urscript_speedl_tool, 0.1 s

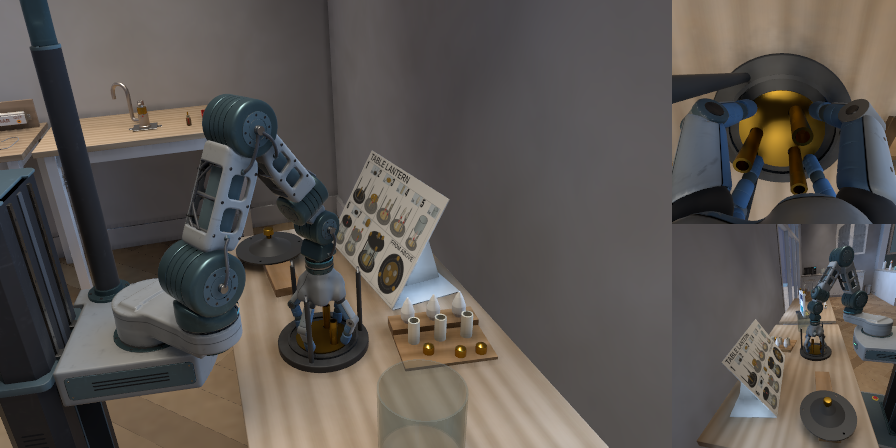R -65 749 1031, 0 100 0, 87 0 -50, 93, tips 0 -60 158, 56 0 157, 0 53 157, -56 0 158. Base. Camera 785, -2 43 90, 100 5 0

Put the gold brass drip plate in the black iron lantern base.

speedl(in_tool([0.000, 0.000, 0.000, 0.00, 0.00, 0.00]), a=5)
rq_move(95)
set_thumb([0.000, -0.045, 0.000])
set_index([0.100, 0.000, 0.005])
set_middle([0.000, 0.110, 0.005])
set_ring([-0.105, 0.000, 0.005])
set_base([0.000, 0.000, 0.00])
